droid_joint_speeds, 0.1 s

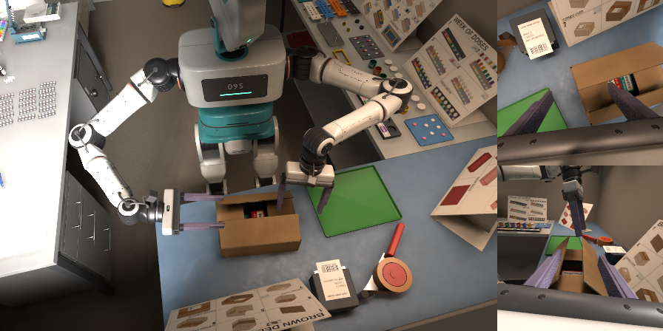R joints 59 56 -69 92 -28 55 -83, 481 -85 212, 2 98 -20, 100 -4 -6, 76. L joints 101 46 -92 110 -91 81 55, 489 160 198, 25 -12 -96, -17 -98 7, 115. Torso joints 378. Base. Camera 886 -30 1086, -54 5 -84, 11 99 -1

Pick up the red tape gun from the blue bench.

[-0.07, 0.04, 0.04, 0.02, 0.10, 0.03, -0.12, 0.41, -0.28, 0.90, 0.05, 0.12, -0.31, -0.61, -1.05, 0.12, 0.001, 0.000, 0.000, 0.00]
